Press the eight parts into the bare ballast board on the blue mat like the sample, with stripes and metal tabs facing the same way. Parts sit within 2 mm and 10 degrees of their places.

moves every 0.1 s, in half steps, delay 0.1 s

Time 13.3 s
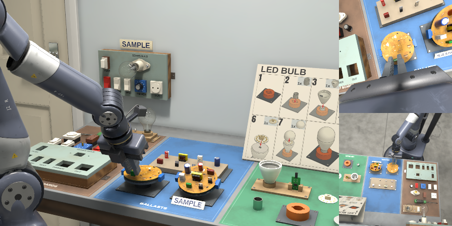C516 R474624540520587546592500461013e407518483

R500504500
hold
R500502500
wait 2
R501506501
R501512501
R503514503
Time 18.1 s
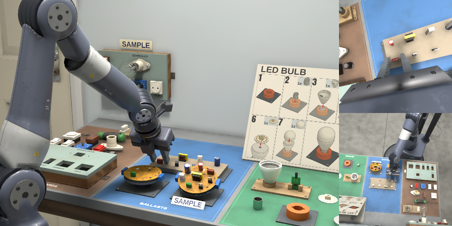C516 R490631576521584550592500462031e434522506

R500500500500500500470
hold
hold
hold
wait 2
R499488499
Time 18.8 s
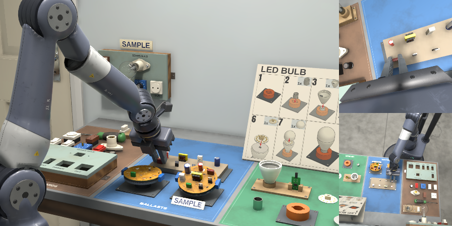C516 R490631576521584550592500462016e434522506

R500472497
R501452489
R499434472
R494434446
R492452416
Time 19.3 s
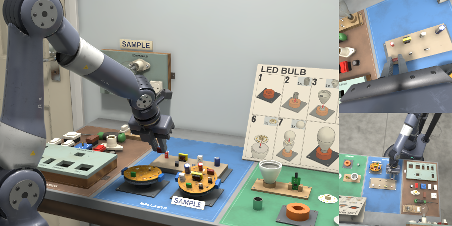C516 R490620572521584550592500462016e428520500

R491476406
R492498416
R495516435
R497528460
R500528482
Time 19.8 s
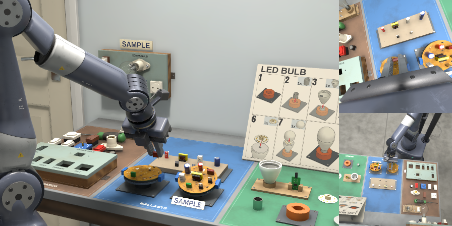C516 R488617551521584550592500462016e417518488

R500514494
hold
hold
hold
R500508500
R501516499
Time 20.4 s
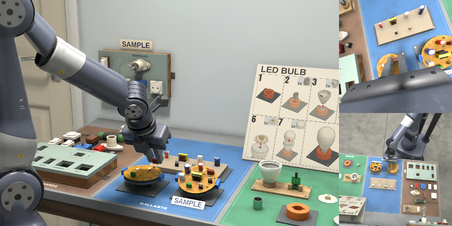C516 R488620550521584550592500462016e418518489

R503518500
R500514500
R500512500
R500510500
R499508501
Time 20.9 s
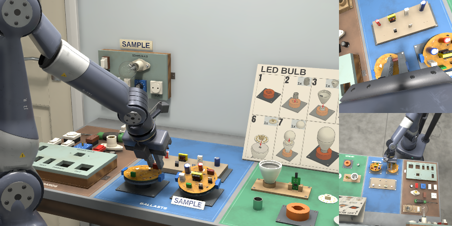C516 R488624550521584550592500462016e421518491

R497508503
R501506501500500500500
R504506499
R503506500
R501506501
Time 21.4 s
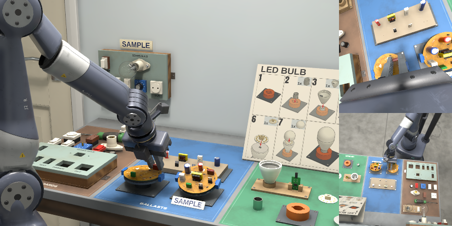C516 R488625550521584551592500461016e421518491

R500506503
hold
hold
R500510503
R500514503
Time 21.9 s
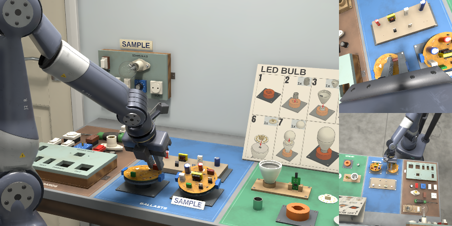C516 R488625550522584550592500461016e421518491

R501516504
R501516504
hold
hold
R501510501
R500504500
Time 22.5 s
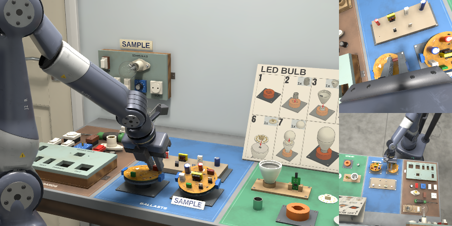C516 R488625550522583551592499461016e422518491

R500500500
R500498500
hold
hold
hold
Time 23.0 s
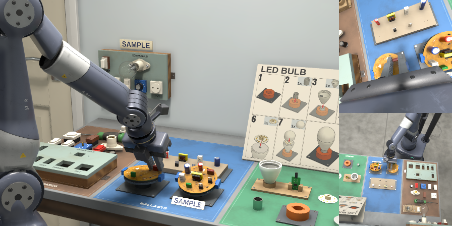C516 R488625550522584550592500461016e422518491

R500500500500500500510
R500500500500500500506
hold
hold
R500498500
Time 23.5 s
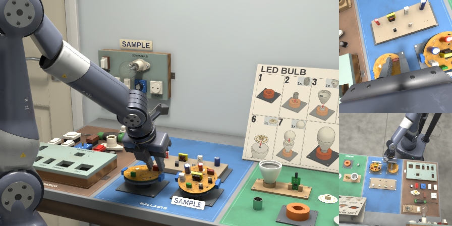C516 R488625550522584550592499461022e422518491

R500480500
R504462502
R523458520503500500500
R546464539503500500503
R564480556503500500500
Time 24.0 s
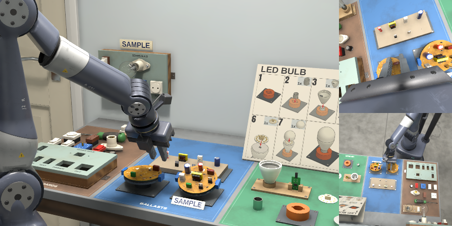C516 R492618553522583551592500461022e419518490

R572494565504500499500
R578500569
R577504568503502497500
R570518563504500496500
R560532551
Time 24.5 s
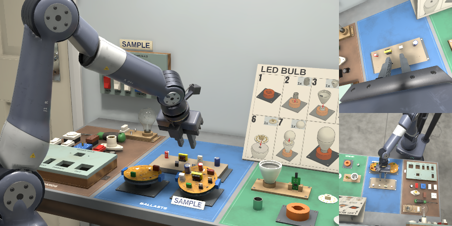C516 R511617571523582553592500461025e436522501

R541544533
R520550517503502500500
R507544507
R500532500
R499514499
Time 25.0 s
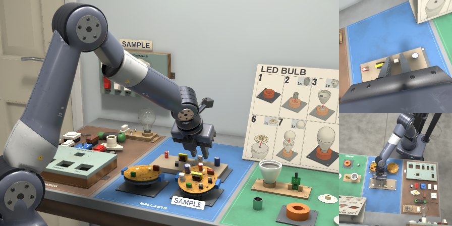C516 R519629577523581554592500461025e450529510

R500504497
hold
hold
R499498499500500500475
hold
hold
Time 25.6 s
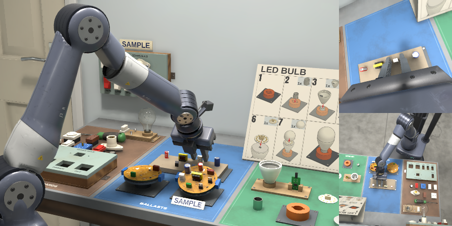C516 R519630577523581554592500460023e450529510

hold
R499496501
R499484501500498500500
R496466498
R486444491
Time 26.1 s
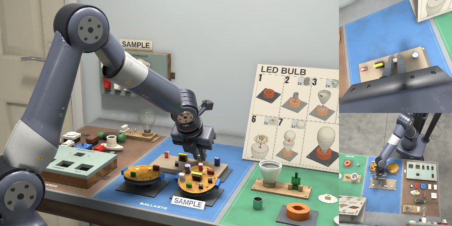C516 R519629577523581554592500461012e450529510

R473434482
R447440467
R426456456
R414478449
R410492444
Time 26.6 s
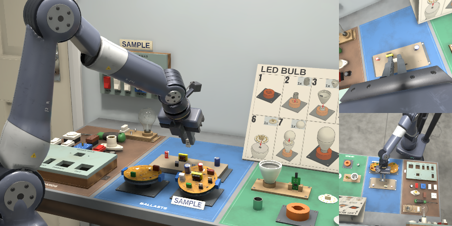C516 R508615571523581554592500461012e435521500

R410500444
R410500444
R411500446
R415500447
R427506455
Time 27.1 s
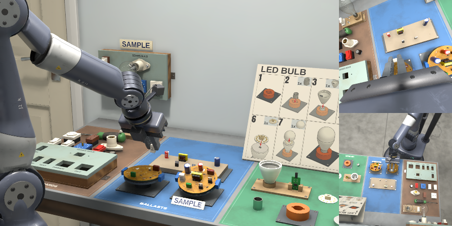C516 R484614556523581555592500461012e413518486

R441514464
R463524477
R481528488
R495518494
R499506499499500499500
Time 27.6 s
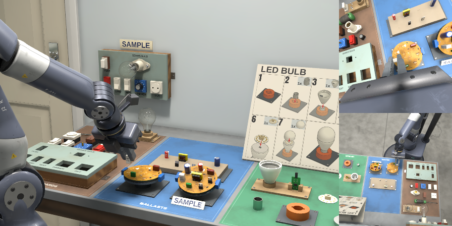C516 R470618548523581554592500461012e402519479

hold
hold
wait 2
R503500500
hold
hold
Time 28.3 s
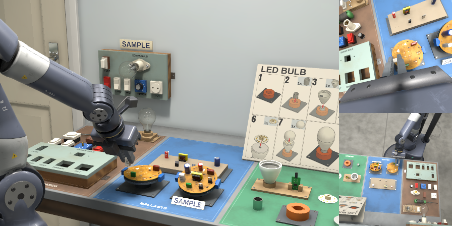C516 R470619548523581554592499461012e402518479

hold
R500508500
R500518500
R500518500
R500514500
R500508500
